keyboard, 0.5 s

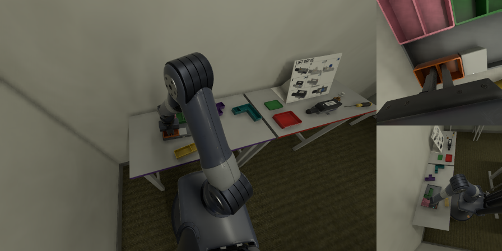R -109 684 416, 0 100 1, 98 0 19, 15. Base. Camera 712, 0 82 57, 100 0 0

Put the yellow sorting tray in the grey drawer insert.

> r13 s1 z6
